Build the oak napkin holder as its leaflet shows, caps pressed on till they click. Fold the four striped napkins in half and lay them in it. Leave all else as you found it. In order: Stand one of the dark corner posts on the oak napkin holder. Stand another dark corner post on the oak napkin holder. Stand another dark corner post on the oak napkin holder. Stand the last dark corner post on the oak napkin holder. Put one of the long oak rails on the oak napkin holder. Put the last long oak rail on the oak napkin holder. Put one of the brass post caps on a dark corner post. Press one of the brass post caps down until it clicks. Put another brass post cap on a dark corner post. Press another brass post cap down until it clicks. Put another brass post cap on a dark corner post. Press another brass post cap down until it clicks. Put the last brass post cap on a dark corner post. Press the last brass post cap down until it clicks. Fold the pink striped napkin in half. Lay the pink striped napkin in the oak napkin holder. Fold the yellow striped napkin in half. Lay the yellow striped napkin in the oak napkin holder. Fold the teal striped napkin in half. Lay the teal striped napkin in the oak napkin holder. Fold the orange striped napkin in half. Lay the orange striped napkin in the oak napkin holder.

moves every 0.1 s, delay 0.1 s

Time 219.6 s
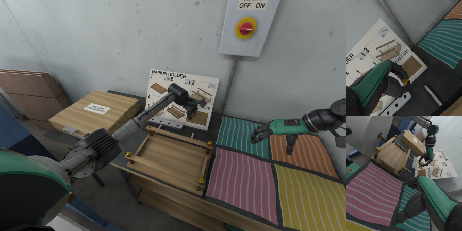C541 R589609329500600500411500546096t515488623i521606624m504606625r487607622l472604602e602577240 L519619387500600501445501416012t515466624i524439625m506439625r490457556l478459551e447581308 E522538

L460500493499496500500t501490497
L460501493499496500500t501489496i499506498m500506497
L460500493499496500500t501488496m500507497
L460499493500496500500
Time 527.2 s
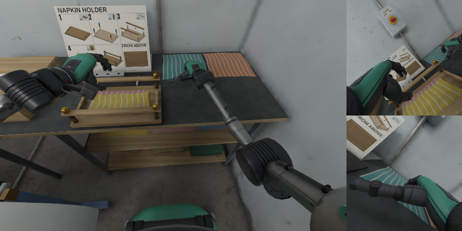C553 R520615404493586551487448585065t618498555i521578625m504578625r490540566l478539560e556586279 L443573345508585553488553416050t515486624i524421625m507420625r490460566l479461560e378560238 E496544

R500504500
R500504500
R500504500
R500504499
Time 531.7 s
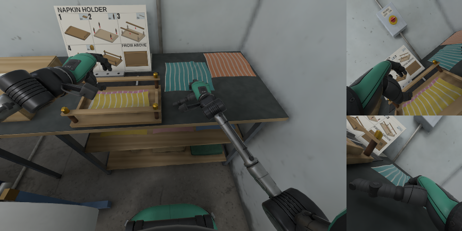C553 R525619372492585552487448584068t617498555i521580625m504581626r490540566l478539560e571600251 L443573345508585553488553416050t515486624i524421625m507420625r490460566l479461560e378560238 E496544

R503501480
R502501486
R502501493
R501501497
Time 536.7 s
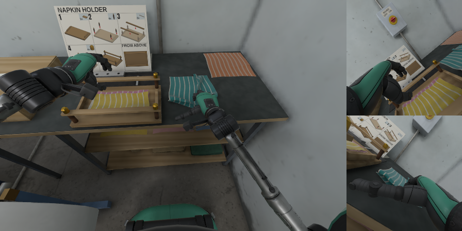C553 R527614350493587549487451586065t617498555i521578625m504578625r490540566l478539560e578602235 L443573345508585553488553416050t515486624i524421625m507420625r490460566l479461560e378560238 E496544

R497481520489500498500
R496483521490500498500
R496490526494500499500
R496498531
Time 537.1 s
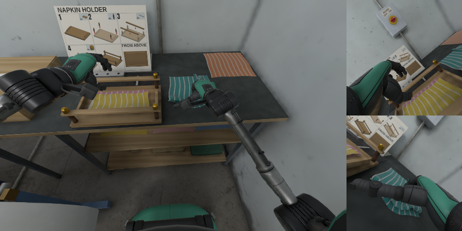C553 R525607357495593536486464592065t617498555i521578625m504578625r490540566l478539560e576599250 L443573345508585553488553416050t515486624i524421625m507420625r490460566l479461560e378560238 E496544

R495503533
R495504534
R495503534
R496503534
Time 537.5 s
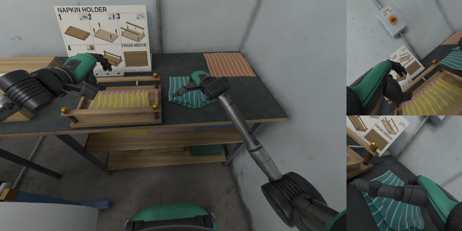C553 R523608370495594534486466593065t617498555i521578625m504578625r490540566l478539560e571596262 L443573345508585553488553416050t515486624i524421625m507420625r490460566l479461560e378560238 E496544

R496503533
R496504532
R496505526
R497507519
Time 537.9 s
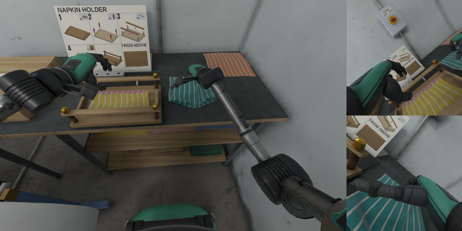C553 R522609383495594534486466593065t617498555i521578625m504578625r490540566l478539560e566591272 L443573345508585553488553416050t515486624i524421625m507420625r490460566l479461560e379560238 E496544

R499509510e499495507
R500510504e505497503
R501510501e506498501
R500510500e505499501
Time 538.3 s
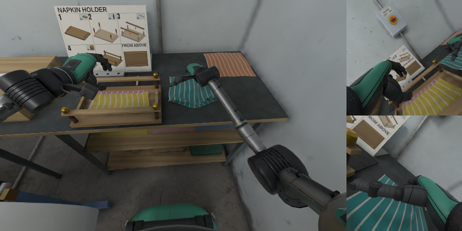C553 R521613390495594534486466593065t617498555i521578625m504578625r490540566l478539560e565588275 L443573345508585553488553416050t515486624i524421625m507420625r490460566l479461560e379560238 E496544

R500509501
R500510502
R500506506
R499502509
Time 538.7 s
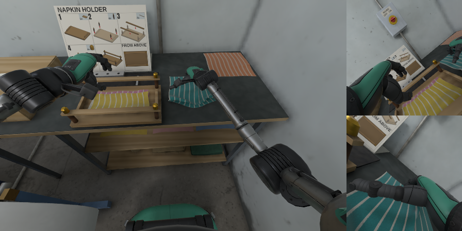C553 R521617390495594534486465593065t617498555i521578625m504578625r490540566l478539560e566588276 L443573345508585553488553416050t515486624i524421625m507420625r490460566l479461560e378560238 E496544

R499501512499500500500
R499502513e498489512
R499502513e500488513
R500502513e499488512
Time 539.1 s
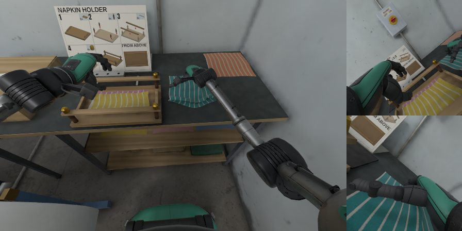C553 R521617394495594534486466593064t617498555i521578625m504576624r490540566l478539560e564585280 L443573345508585553488553416050t515486624i524421625m507420625r490460566l479461560e378560238 E496544

R499502513
R499502513
R499502513
R499502514
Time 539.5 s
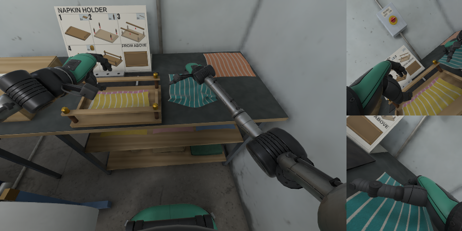C553 R520617400495594534486466593064t617498555i521578625m504574624r490540566l478539560e562581284 L443573345508585553488553416050t515486624i524421625m507420625r490460566l479461560e378560238 E496544

R499502514
R499502513
R499502513
R499502512
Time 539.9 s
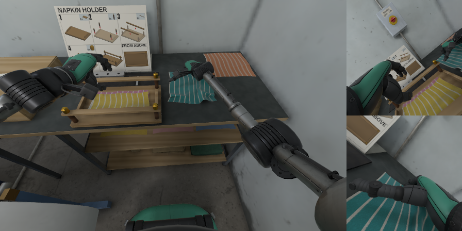C553 R520617405495594534486466593064t617498555i521578625m504574624r490540566l478539560e559576288 L443573345508585553488553416050t515486624i524421625m507420625r490460566l479461560e379560238 E496544

R499502510
R500502508
hold
hold
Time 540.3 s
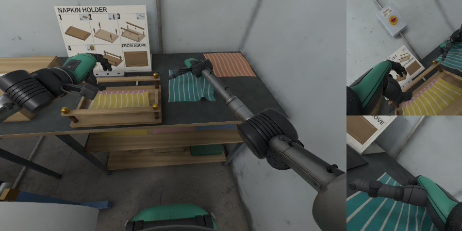C553 R520617409495594534486466593064t617498555i521578625m504574624r490540566l478539560e555572292 L443573345508585553488553416050t515486624i524421625m507420625r490460566l479461560e379560238 E496544

hold
R500499500
R500496500
R500491499
R500487496
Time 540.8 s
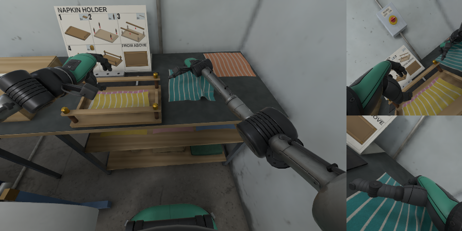C553 R520617409495594534486466593065t617498555i521578625m504577625r490540566l478539560e555572291 L443573345508585553488553416050t515486624i524421625m507420625r490460566l479461560e378560238 E496544

R501485487
R501486477
R501488468
R501488463
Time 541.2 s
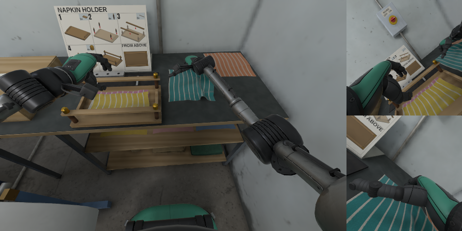C553 R520611404495594534486466593065t617498555i521578625m504578625r490540566l478539560e560576288 L443573345508585553488553416050t515486624i524421625m507420625r490460566l479461560e379560238 E496544

R501489461e525520476
R501490461500500500500
R501498462502500501500
R501505463504500501500
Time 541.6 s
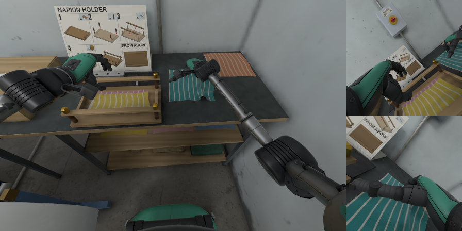C553 R520607389495594534486465593065t617498555i521578625m504578625r490540566l478539560e570585278 L443573345508585553488553416050t515486624i524421625m507420625r490460566l479461560e378560238 E496544

R502510464504500501500
R502510465504500501500
R502511465505500501500
R501511466505500500500
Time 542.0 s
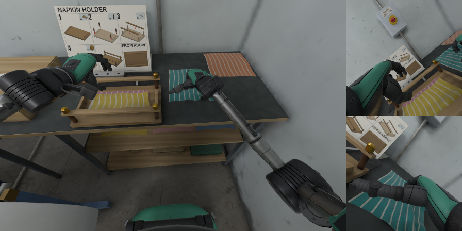C553 R521609374494591540487459590065t617498555i521578625m504578625r490540566l478539560e576593265 L443573345508585553488553416050t515486624i524421625m507420625r490460566l479461560e378560238 E496544

R501511475503499500500
R501510485
R500511493501500500500
R500511497
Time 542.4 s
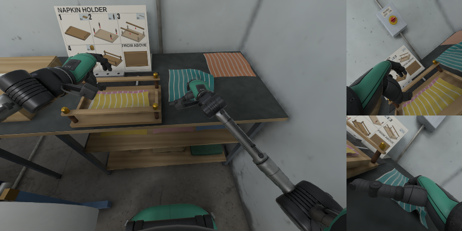C553 R521614364493589545486455588065t617498555i521578625m504578625r490540566l478539560e579597254 L443573345508585553488553416050t515486624i524421625m507420625r490460566l479461560e378560238 E496544

R500511498
R500509496
R501506491
R501502487e507500491
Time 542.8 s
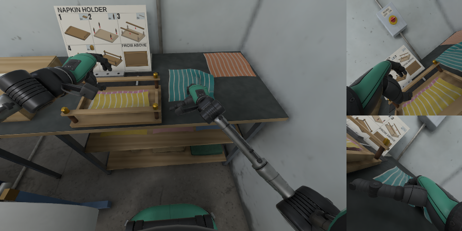C553 R521618363493589545487454588065t617498555i521578625m504578625r490540566l478539560e579598252 L443573345508585553488553416050t515486624i524421625m507420625r490460566l479461560e379560238 E496544

R501501485
R501501484
R502501484
R502501484
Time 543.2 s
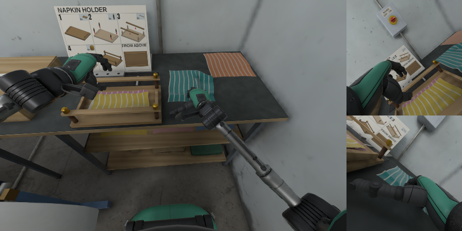C553 R522618357493589546487454588067t617498555i521579625m504580625r490540566l478539560e581598247 L443573345508585553488553416050t515486624i524421625m507420625r490460566l479461560e378560238 E496544

R501501484
R501501484
R501501484
R501501484
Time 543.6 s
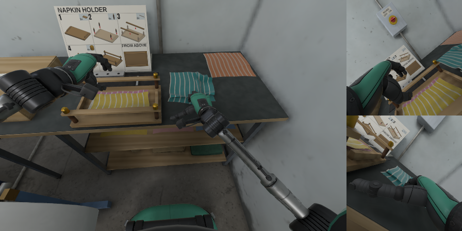C553 R522618350493589546487454588067t617498555i521579625m504581625r490540566l478539560e583599242 L443573345508585553488553416050t515486624i524421625m507420625r490460566l479461560e379560238 E496544

R501501484
R502501485
R501501484
R501501485
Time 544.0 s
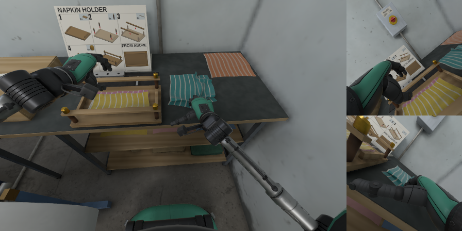C553 R523618344493589546487454588067t617498555i521580625m504581625r490540566l478539560e585599237 L443573345508585553488553416050t515486624i524421625m507420625r490460566l479461560e379560238 E496544

R501501487
R501501491
R501501495
hold
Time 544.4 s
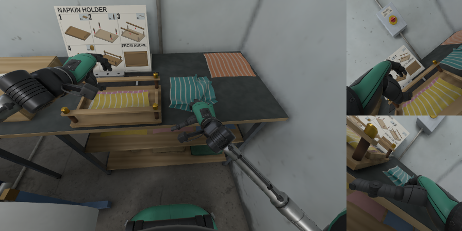C553 R523618339493589546487454588067t617498555i521580625m504581625r490540566l478539560e586598232 L443573345508585553488553416050t515486624i524421625m507420625r490460566l479461560e379560238 E496544

hold
hold
R500499500 L499495504498498500500
R500497500 L498490509497497500500
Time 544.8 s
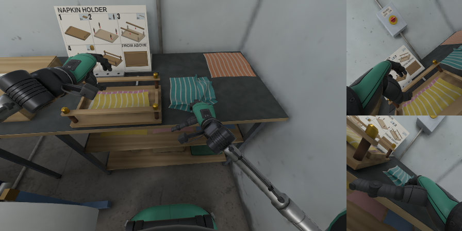C553 R523618339493589546487454588068t617498555i521580625m504581626r490540566l478539560e586598232 L443573345508585553488553416050t515486624i524421625m507420625r490460566l479461560e379560238 E496544

R500494500 L498484515495495500500
R501491500 L499481519494493501500
R501488501e505497506 L504478522493491501500
R502487501 L511479523492491501500
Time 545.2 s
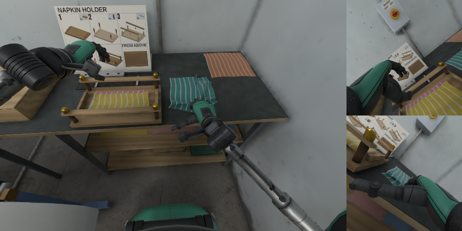C553 R523616338493589545487454588065t617498555i521578625m504578625r490540566l478539560e587598232 L442567352504588546495547412050t515486624i524421625m507420625r490460566l479461560e382562246 E496544

R506487503500499500500 L524485519
R512490506500498500500 L535494512499499501500e525505532
R516493508501498500500 L541501507502501500500e523507524
R518497508502498501500 L542503505503502500500
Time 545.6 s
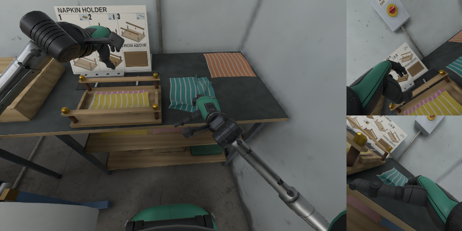C553 R526612340493589545485454588065t617498555i521578625m504578625r490540566l478539560e590596235 L452563358500591541500541409050t515486624i524421625m507420625r490460566l479461560e393565263 E496544

R519499508502498501500 L543505504
R520499509501498500500 L542506504502502500500
R520499509501498500500 L542509503502502500500
R520499509501498500500 L541512502502502500500
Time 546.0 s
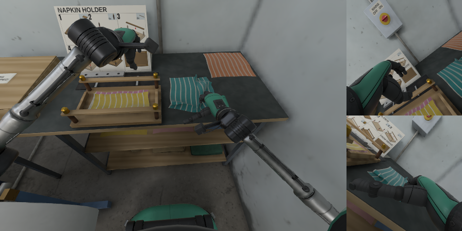C553 R534611344491588547483452586065t617498555i521578625m504578625r490540566l478539560e597592235 L470565360501590544498544410050t515486624i524421625m507420625r490460566l479461560e404569272 E496544

R519499508501498500500 L538514500503502500500
R519499509502498500500 L535516499e519508507
R517501508502498500500 L533519498503501499500e518508504
R514503507501498501500 L532520497503501499500e518510502
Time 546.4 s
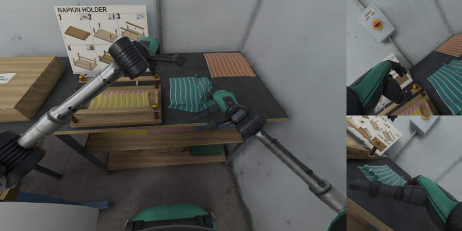C553 R542611347489587548481451585065t617498555i521578625m504578625r490540566l478539560e603587236 L486571361502588547496547412050t515486624i524421625m507420625r490460566l479461560e414572276 E496544

R510505506 L531522496503502499500e518511500
R507506504 L529525496502502500500
R504506503 L524526496502501500500
R503506503 L520528496502501500500
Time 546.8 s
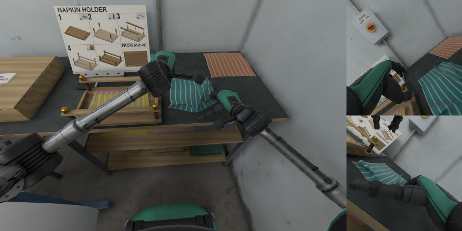C553 R546613350488587548480450584065t617498555i521578625m504578625r490540566l478539560e605585236 L498581359504587550494550414050t515486624i524421625m507420625r490460566l479461560e421576276 E496544

R502505502 L514527496
R502504502 L509526497
R502504501 L505525498
R501503501 L503526498e500506494
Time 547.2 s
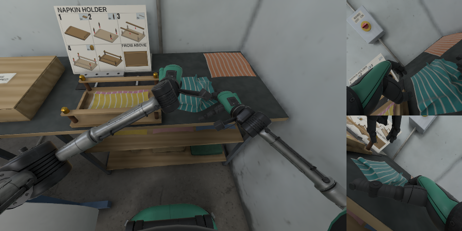C553 R547615351488587549480450584065t617498555i521578625m504578625r490540566l478539560e605585236 L503592358504586551494551414050t515486624i524421625m507420625r490460566l479461560e425581274 E496544

L501526498e498505494
L500525498
R500499500 L500523497
L500518498
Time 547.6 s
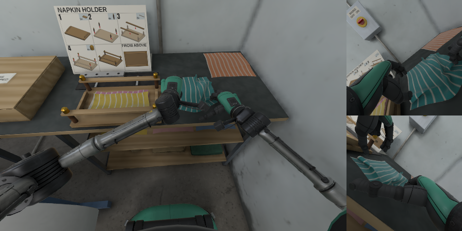C553 R547616351488587548480450584065t617498555i521578625m504578625r490540566l478539560e605585236 L504602357504586551494551414050t515486624i524421625m507420625r490460566l479461560e425584271 E496544

L501514498
L501509499
L500505499
hold
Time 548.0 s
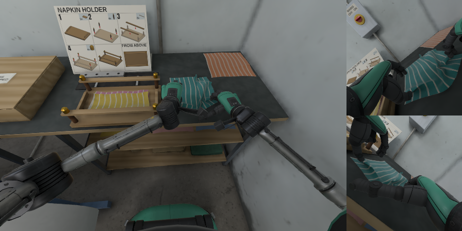C553 R547616351488587549480450584065t617498555i521578625m504578625r490540566l478539560e605585236 L504608357504586551494551414050t515486624i524421625m507420625r490460566l479461560e426586269 E496544

hold
L500500500
hold
R500501500
L500501500
R500503499 L501502501
R500503499 L501503501
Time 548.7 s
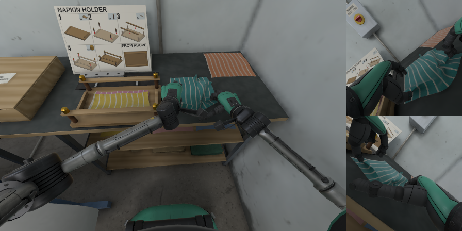C553 R547616351488587549480450584065t617498555i521578625m504578625r490540566l478539560e605585236 L504608357504586551494551414050t515486624i524421625m507420625r490460566l479461560e426586269 E496544

R500504500 L501504501
R500505500 L501505501501500500500
R500505499 L501505501
R500504499 L501504501
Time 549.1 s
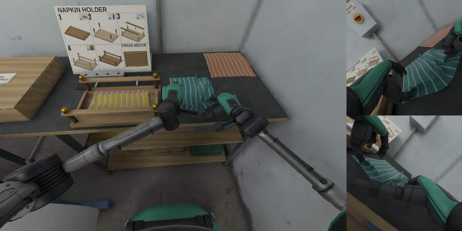C553 R547618351488587549480450584065t617498555i521578625m504578625r490540566l478539560e604586236 L505610357504586551493552415050t515486624i524421625m507420625r490460566l479461560e427586269 E496544

R500502500
R500502500 L500503501
Lt501501501
Lt502502501
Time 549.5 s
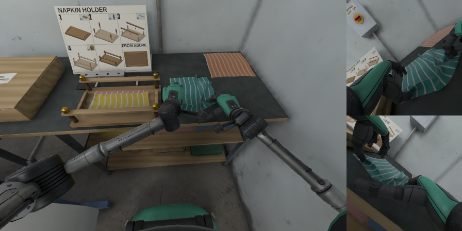C553 R547619351488587549480450584065t617498555i521578625m504578625r490540566l478539560e604586235 L505611357504585552493552415049t514485624i524421625m507420625r490460566l479461560e427587269 E496544

hold
R500501501
hold
Lt502503500
R500501500 Lt503503500
R501501499 L500503500
R501501497 L500503499
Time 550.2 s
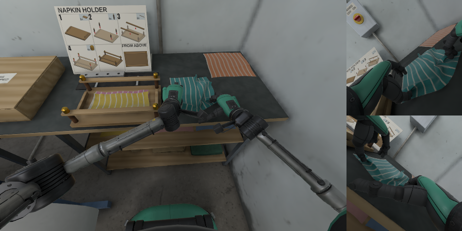C553 R547619351488586549480450584066t617498555i521578625m504579625r490540566l478539560e604587235 L505611357504586552493552415049t514485624i524421625m507420625r490460566l479461560e427587269 E496544

R502501496 L501503498t503504501
R502501494 L501503496
R503500492 L501502495
R503500491 L502502494t503507500
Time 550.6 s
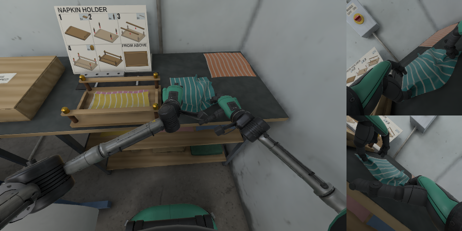C553 R548619349488586549480450584067t617498555i521579625m504580625r490540566l478539560e604586233 L505611357504585552493552415047t514482624i524421625m507420625r490460566l479461560e427587268 E496544

R503501491 L502501494t503509500e499500500
R503501491 L502501493e499500500
R503501491 L501501494t502509500e499500499
R503501491 L501502494t501509500
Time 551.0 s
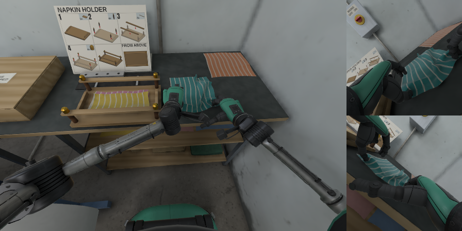C553 R549619345488586549480450584067t617498555i521579625m504581625r490540566l478539560e606585230 L506611354504585552493552415048t517484624i524421625m507420625r490460566l479461560e426587268 E496544

R503501492 L501502494t500509500
R502501494 L501502495
R501501496 L501502496t499509501
R501501497
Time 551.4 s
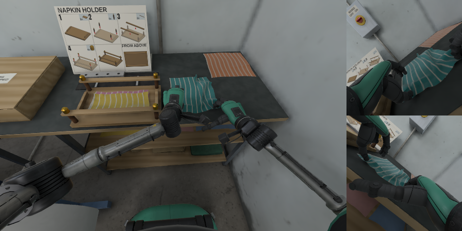C553 R550619342488586549480450584067t617498555i521579625m504581626r490540566l478539560e606584227 L506611353504585552494552415050t517485624i524421625m507420625r490460566l479461560e426587267 E496544

Lt499508501
Lt498509500
hold
hold
Lt498510500
R500502500
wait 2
R501503499 L500503498t497510499
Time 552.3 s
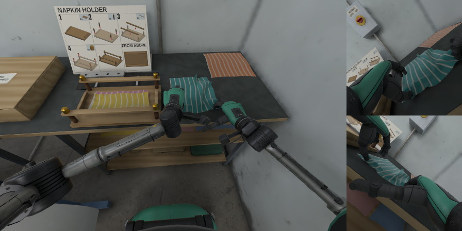C553 R550619342488586549480449584068t617498555i521579625m504581625r490540566l478539560e606584226 L506611352504585552494552415049t516485625i524421625m507420625r490460566l479461560e426588267 E496544

R501503498 L500503497
R501502497 L500503496t497511499
R501502495 L500503495
R502502494 L501502493t498510500
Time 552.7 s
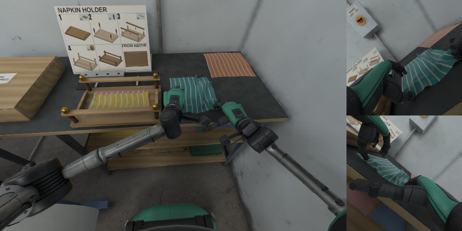C553 R550619341488586549480449584069t617498555i521580626m504582626r490540566l478539560e606584225 L506611351504585552494552415050t514486624i524421625m507420625r490460566l479461560e426588267 E496544

R502502492 L501502492
R502502492 L502502492
R502502492 L502503492t500510500
R503502492 L502503492t501510501
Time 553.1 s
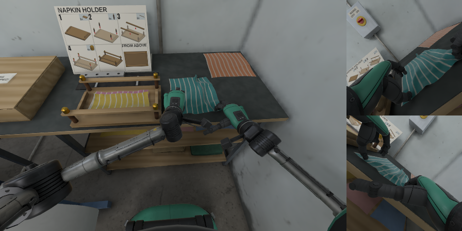C553 R551619338488586549480449584069t617498555i521580626m504583626r490540566l478539560e607583223 L507611349504585552494552415050t513486624i524421625m507420625r490460566l479461560e426588266 E496544

R503502492499500499500 L502503492t502510501
R502502493 L502503493
R502502494e504496497 L501503493t503511500
R501502495 L501503495
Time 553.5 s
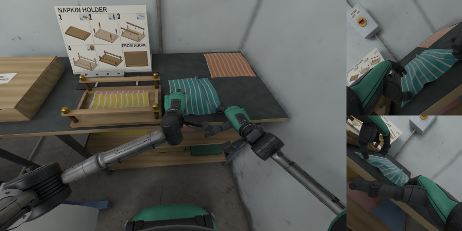C553 R552619335488586549479450584069t617498555i521581626m504583626r490540566l478539560e607582220 L507610346504585552493552415050t513485625i524421625m507420625r490460566l479461560e426589265 E496544

R501502497 L501503496t503511500
R501502498
Lt503511500
L501503498t504512500
